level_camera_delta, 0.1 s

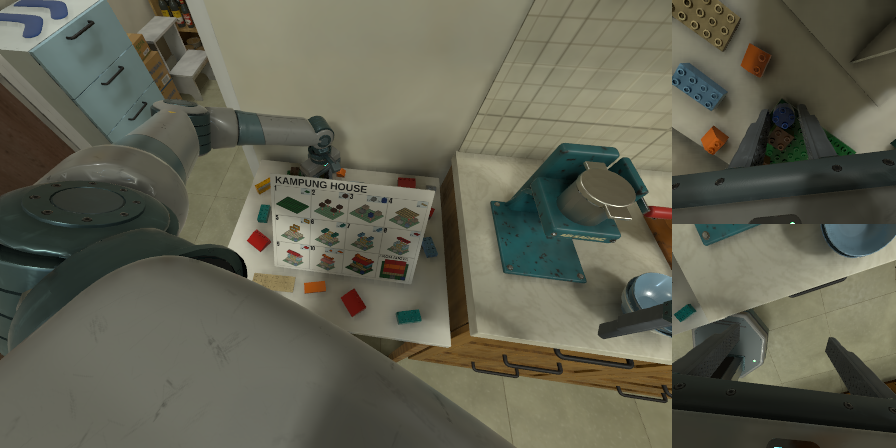R 515 490 50, 0 100 0, 83 0 -56, 128. L -49 774 613, 0 100 0, -73 0 -68, 41. Base. Head 34 58. Camera 801, 0 85 52, 100 0 0

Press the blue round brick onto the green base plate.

R500500500 L501500500500499500505 B500500500
